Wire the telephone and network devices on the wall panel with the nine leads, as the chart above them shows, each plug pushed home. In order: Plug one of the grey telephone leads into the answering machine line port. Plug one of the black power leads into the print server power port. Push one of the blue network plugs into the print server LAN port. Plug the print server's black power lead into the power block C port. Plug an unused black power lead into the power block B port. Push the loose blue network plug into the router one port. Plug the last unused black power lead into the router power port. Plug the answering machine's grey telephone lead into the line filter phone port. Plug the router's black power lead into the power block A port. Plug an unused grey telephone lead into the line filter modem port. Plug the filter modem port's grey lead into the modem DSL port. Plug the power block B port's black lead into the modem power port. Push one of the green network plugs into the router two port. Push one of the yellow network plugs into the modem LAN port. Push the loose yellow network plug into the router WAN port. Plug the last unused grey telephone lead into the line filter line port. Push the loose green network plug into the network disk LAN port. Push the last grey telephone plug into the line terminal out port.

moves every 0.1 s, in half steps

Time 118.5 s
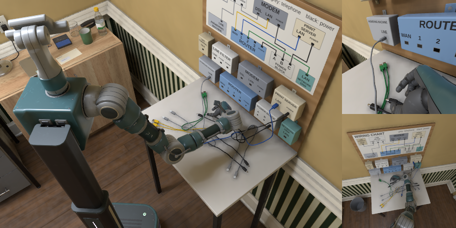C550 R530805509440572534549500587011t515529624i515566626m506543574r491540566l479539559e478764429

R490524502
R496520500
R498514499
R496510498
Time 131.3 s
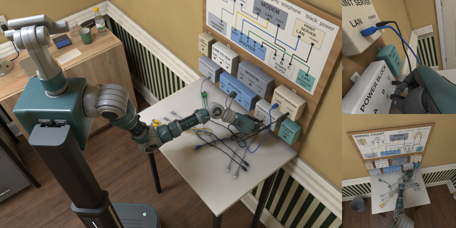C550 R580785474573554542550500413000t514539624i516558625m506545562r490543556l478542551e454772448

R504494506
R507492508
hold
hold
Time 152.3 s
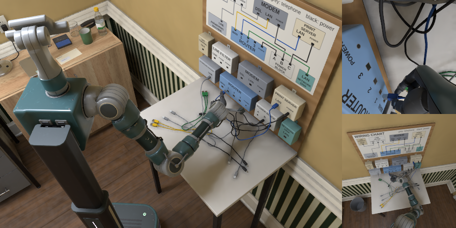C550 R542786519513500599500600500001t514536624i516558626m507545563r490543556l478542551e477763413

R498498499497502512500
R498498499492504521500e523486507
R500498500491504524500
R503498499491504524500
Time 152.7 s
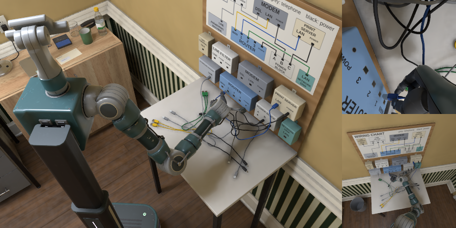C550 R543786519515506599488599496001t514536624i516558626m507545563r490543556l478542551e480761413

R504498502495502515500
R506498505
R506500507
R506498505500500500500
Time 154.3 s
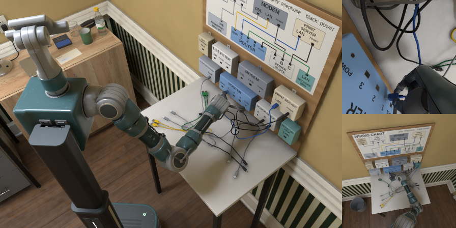C550 R545786521528512595481598493000t513538623i518558626m507545563r490543556l478542551e481761416

R495496502498516499500t504517493i502479491
R498498499500506500500t503514495i501482493
Rt503516494i499481492
Rt502517493i494480491
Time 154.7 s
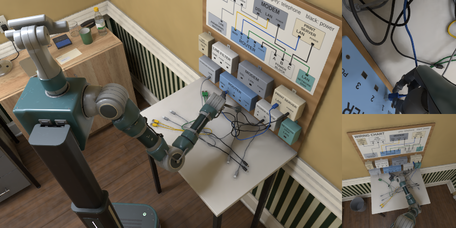C550 R545786521534513593481598493000t514539623i522558626m507545563r490543556l478542551e478763418

Rt504516494
R496498500t505511496i500484494
Rt506508498i502489496
hold
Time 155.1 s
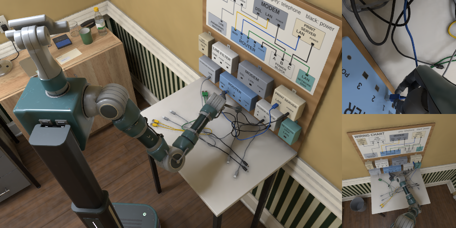C550 R545786521535513593481598493000t511537623i516558626m507545563r490543556l478542551e478763418

Rt505508498
hold
R498498499
R498494499e496504509
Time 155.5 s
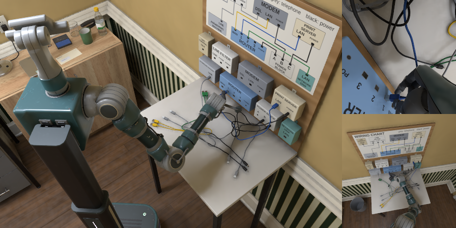C550 R545786521535513593481598493000t511537624i516558625m507545563r490543556l478542551e478763418

R501492498e493506514
R500494500t505509498e491508518
Re492506516
Rt505512497i502486496
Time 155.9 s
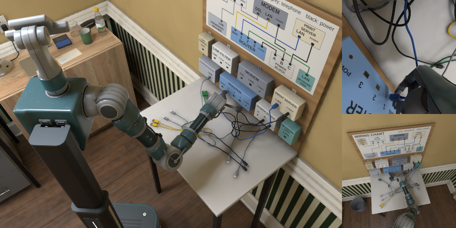C550 R545785521535513593481598493000t512537624i516559625m507545563r490543556l478542551e476765420

R499498502t505514496i503484495
Rt505516494i503482493
Rt505518493i503479491
Rt506520492i503476490
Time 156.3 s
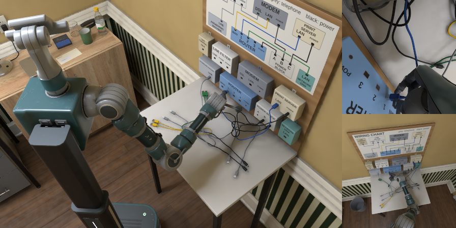C550 R546785521535513593481598493000t512538624i517558626m507545563r490543556l478542551e475765421

hold
R500498500
R504500502t506520492
R505500503
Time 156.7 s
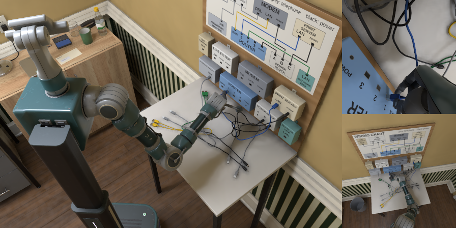C550 R546786521535513593481598493000t511538624i516558626m507545563r490543556l478542551e476765421

hold
hold
hold
R506498505t507524490i505473488
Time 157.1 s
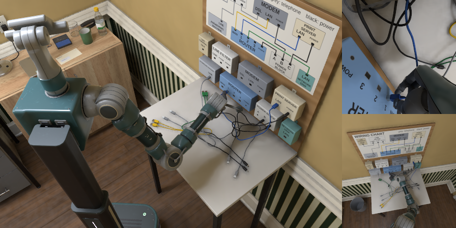C550 R546786521534513593481598493000t510538623i516558626m507545563r490543556l478542551e476765421

R512498508t508531485i507466482
R510498507t508532484i507465481
Rt509532484
hold
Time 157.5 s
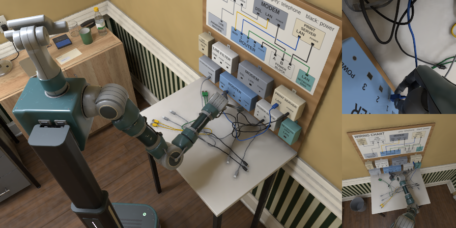C550 R547786521534513593481598493000t509539623i516558626m507545563r490543556l478542551e477765422

hold
R510496507t510534483i507463479
R514494509
hold
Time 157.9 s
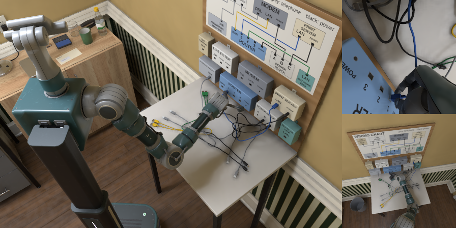C550 R548786521534514593480598493000t509540623i516559626m507545563r490543556l478542551e477764422

R511494510
Rt511533482i508462478
hold
hold
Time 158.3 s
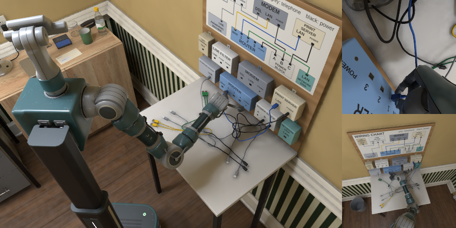C550 R548786521534514593480598493000t508541622i516559626m507545563r490543556l478542551e477764423

R512494512
R511492514
R511492514
hold
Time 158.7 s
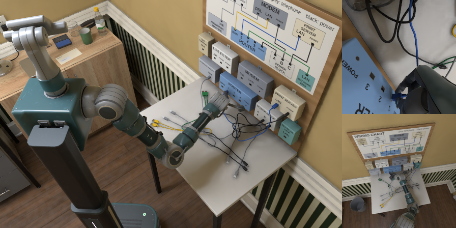C550 R548786521534514593480598493000t508542622i515560626m507545563r490543556l478542551e478764423

hold
hold
R503496508t510525489i507465483
R498498504t509521491i506469486
R498500504t509518493i505472488
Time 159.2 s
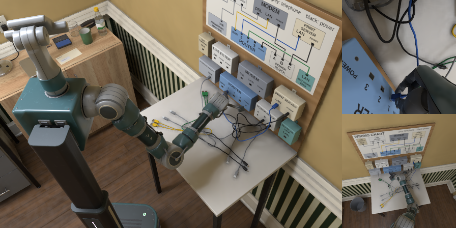C550 R548786521534513593480598493000t509541622i516560626m507545563r490543556l478542551e477764422

Rt508517494i504475490
Rt508516495i504477491
Rt507515495i502478491
Rt506514495i499479492
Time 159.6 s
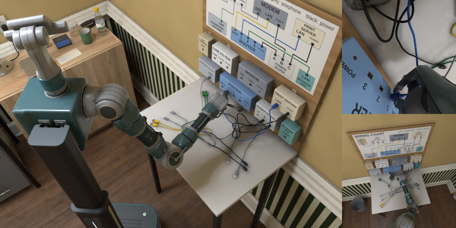C550 R547786521534513593481598493000t511540623i520560627m507545563r490543556l478542551e477765422

Rt505513495
Rt507513496i503480493
hold
Rt507512496i502481493
Rt507506498i501488495m500499503r500499502l500499501
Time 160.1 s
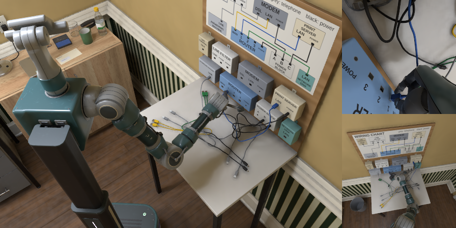C550 R548786521534513593481598493000t509540623i517559627m507545563r490543556l478542551e477765422

Rt506495501i499499498m499499506r500498506l501499503
Rt505489501i498506499m500498508r500496507l501498507
Rt504489501i498507499m499500509r500498508l501499505
Rt502491501i499506500m500500506r500499506l500499503
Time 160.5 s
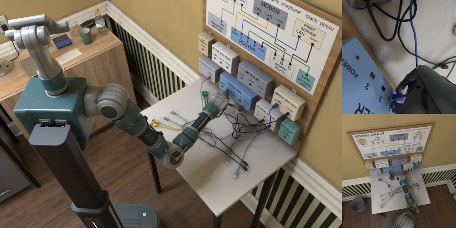C550 R548786522535513593481598493008t514531624i515564625m506543571r490540563l479540556e477764423

Rt501497500r500501505l500500502
Ri500501500m500501502
R494498493i500499500l500500502
R486496478
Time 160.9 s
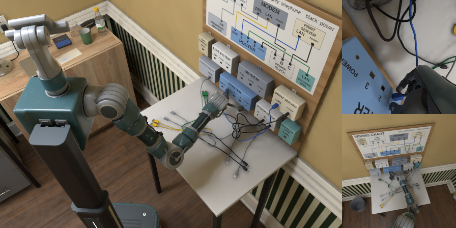C550 R548785521535513593481598493012t516528624i515566625m506544575r490540568l478539559e477764422

R477496465498500499500m500500501
R471494458493500492500r500500499e473512474
R470492460483502485500e464516487
R476490467476502480500r500500498e463520509
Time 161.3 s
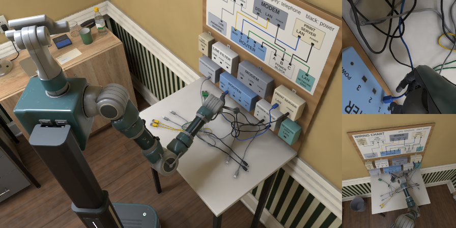C550 R543784513536518591488598485012t516528624i515566625m506544575r490540567l478539559e471767417

R482488476472502476500e464520525
R488486483470500475500m500500499e468518536
R491484487469500477500e471514542
R492482489469500477500e473514547
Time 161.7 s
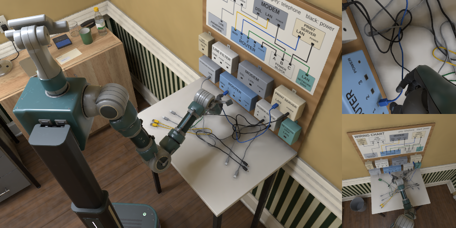C550 R541782509540531586505593465012t516528624i515566625m506544575r490540566l478539559e464771423

R492478494467500476500e474512550
R493476497467498476500e487506542
R496478500469498477500
R497478501469498477500
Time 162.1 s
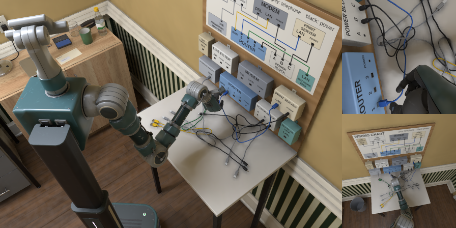C550 R540779508545542579520581445012t516528624i515566625m506544574r490540566l478539559e461772431

R497476501466496478500
R494476504466494478500
R493478506468494478500
R492482507467494480500e533486505
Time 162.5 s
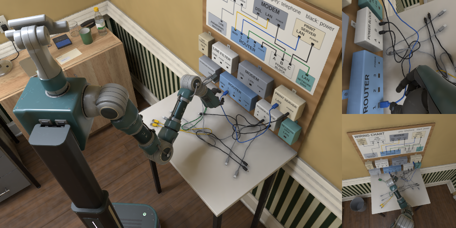C550 R539775509550552569534561429012t516528624i515566625m506544574r490540566l478539559e466770432

R489482508466494482500e537484506
R488486512466492482500
R485490513466492482500
R484494515466492482500
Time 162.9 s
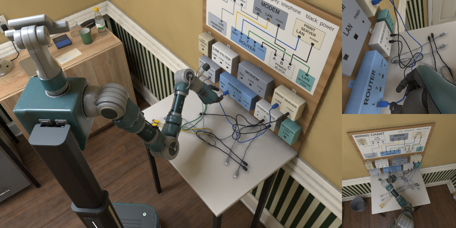C550 R537773511554561558545537419012t516528624i515566625m506544574r490540566l478539559e472767434

R485496517466490482500
R491502520466490484500
R496506522467490486500
R502510519470492488500e526484519
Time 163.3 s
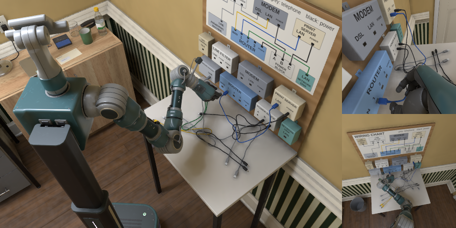C550 R536774515557567547553514416012t516528624i515566625m506544574r490540566l478539559e477765438

R508512515475492488500
R517516515484494492500
R519518516
R511510510
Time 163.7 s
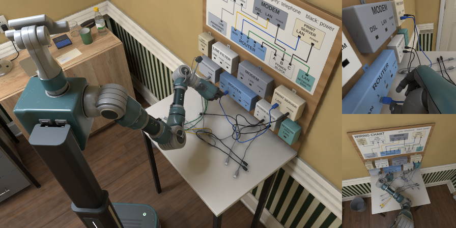C550 R540777518559569541557500418012t516528624i515566625m506544574r490540566l478539559e480762441

R502502501500500500500
hold
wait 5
R504508500500498500500
R511518505
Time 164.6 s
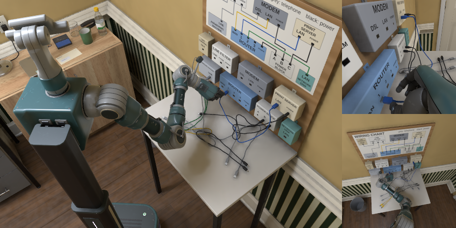C550 R541778519559570541557500418012t516528624i515566625m506544574r490540566l478539559e480762441

R514522507501496498500
R514520509
R513520506501496498500
R513518506
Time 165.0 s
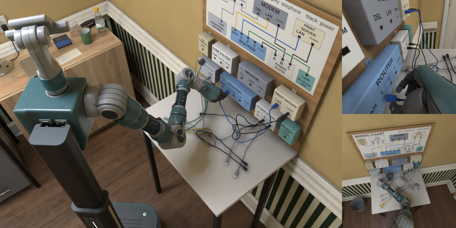C550 R544783521558569543559500419012t516528624i515566625m506544574r490540566l478539559e480762442

R509514504
R505506504
hold
R498498499
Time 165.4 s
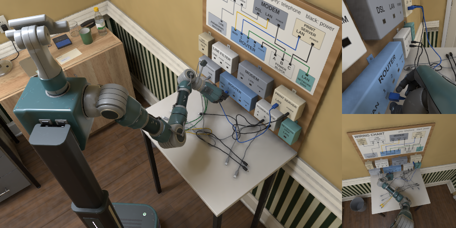C550 R546785522558569543560500420012t516528624i515566625m506544574r490540566l478539559e480762443

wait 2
Rt499504500i500495500
hold
Ri500495500
Rt500503500i500495500
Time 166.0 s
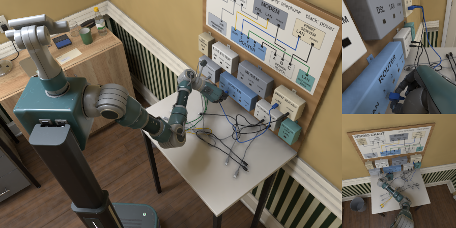C550 R546785522558569543560500420006t515531624i515561625m506544574r490540566l478539559e480762443

Rt500503500i500495500
Ri500500499
Ri501496499
Rt501508498i502489497m500500498r500500498l501500499
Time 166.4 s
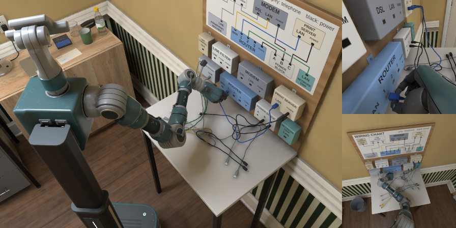C550 R546785522558569543560500420004t515533624i516560625m506544574r490540566l478539559e480762443

Rt502514495i503483494m500500497r500500497l501500497
Rt502516494i503482493m500500497
Rt502517494i503482493m500500497r500500497
Rm500500497r500500497l501500498
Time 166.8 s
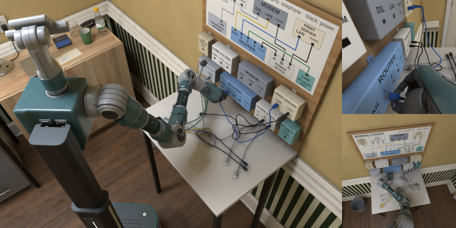C550 R546785522558569543560500420002t515534624i516558625m506544571r490540563l479539556e480762443

Rm500500497l501501498
Rm500500497r500500497l500501498
hold
Rt502516495m500500497r500501497l500500498
hold
R497498501500504500500t503525490i504474488m500500497r500501498l500501498
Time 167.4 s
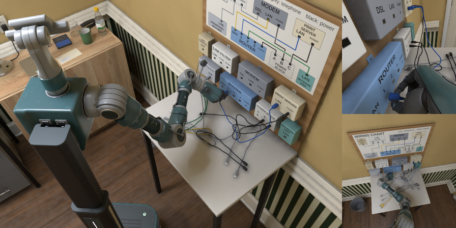C550 R546785522558569543560500420002t515534624i516558626m507544566r490541558l479540553e480762443

R496496505502510501500t504532485i506467483
R496496509502512501500i506466482m500501498r500501499
R500496509501508498500m500501498l500501499
R501496507t505531485r499501499
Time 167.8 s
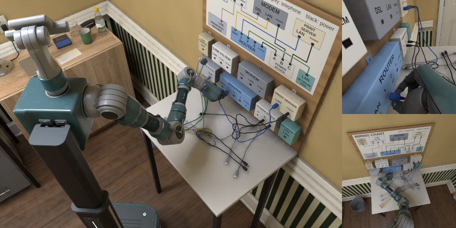C550 R546785523561569539554500416001t514535623i516559626m507545564r490542557l478542552e479762448

R502498505i507465481r499501499
hold
hold
hold
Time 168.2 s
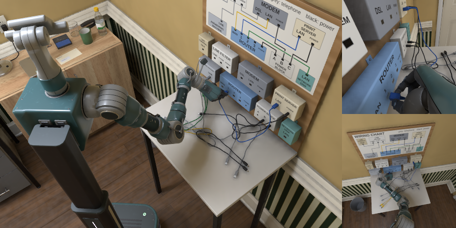C550 R546785523561569539553500415001t514536623i516559626m507545563r490543556l478542551e479762448

hold
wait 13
R504496511
R506494516t506530485
hold
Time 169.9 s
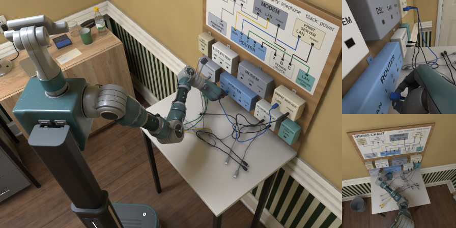C550 R546785523561569538553500415001t514536623i516559626m507545563r490543556l478542551e479762449

hold
hold
R506498516t507529486
R509500519
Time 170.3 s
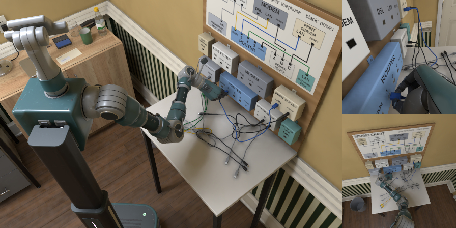C550 R546785524561569538553500415001t514536623i516559626m507545563r490543556l478542551e479761450

R509500519
Rt506529486
hold
hold
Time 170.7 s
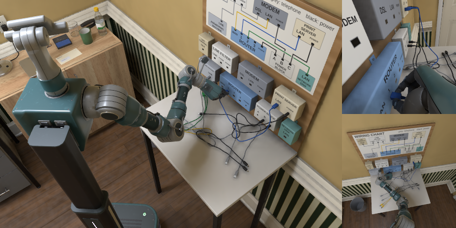C550 R547785525562569538553500415000t513537623i515560626m507545563r490543556l478542551e479761451

R498498504e508496493
R495498496
R494498495
R493498497
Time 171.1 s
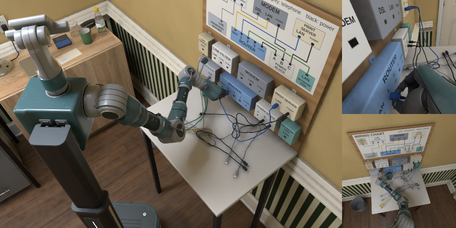C550 R547785524562569539553500415001t514537623i516560626m507545563r490543556l478542551e480761449

hold
hold
Rt502516494i503481493
Rt499500500i500500501
Rt500499500i500501500
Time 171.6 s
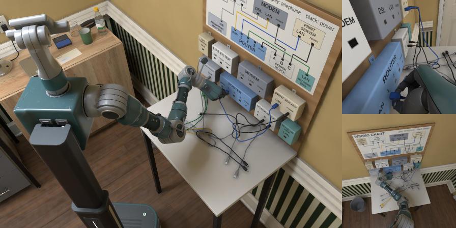C550 R547785524562568539554500416003t514536623i516562627m507545563r490543556l478542551e480761448

Rt500498500i500501500
Rt500498500i500500499
Rt500497500i500501499
Rt500494500i499504498m500499504r500499502l501498502
